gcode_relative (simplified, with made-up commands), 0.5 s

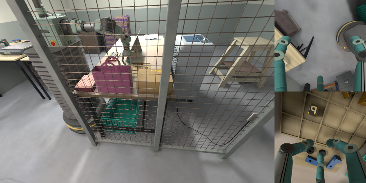R 157 -606 67, 0 1 -100, -99 14 0, 35, tips 0 -26 146, 22 13 147, -22 13 146. L 467 414 270, 0 0 -100, 0 -100 0, 142, tips 0 82 147, 71 -41 147, -71 -41 147. Base. Camera -906 -906 579, 76 16 -63, 17 -98 -5

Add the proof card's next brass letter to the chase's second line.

T1 G91 G1 X-11.2 Y-104.7 Z-4.9 A-0.1 B-0.2 C26.1 S35.5
